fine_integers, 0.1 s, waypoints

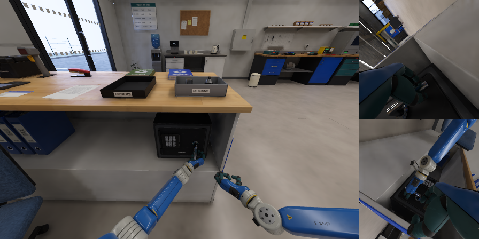R 500 -233 570, 92 -26 -29, 27 96 0, 23, tips 16 20 106, 16 74 108, 6 43 74. L 701 -111 495, 100 -2 -9, 2 100 -5, 13, tips 15 -34 124, 21 -62 125, 4 -62 125. Base. Head 0 32. Camera 141 3 1111, 85 0 -53, 0 -100 0
49961,-23266,56981,2600,18520,-1897,2305,1640,2046,10603,1645,7382,10752,617,4320,7408,70120,-11053,49524,-230,16643,-543,1318,1508,-3380,12417,2142,-6183,12521,419,-6213,12493,0,0,0,9,5598

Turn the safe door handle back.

50007,-23410,56850,2576,18538,-1880,2303,1653,2056,10596,1663,7444,10754,619,4326,7390,68921,-11854,49524,-148,16540,-236,3724,2084,-2634,12166,2139,-7959,12613,415,-7976,12498,29,31,-8,-126,5553
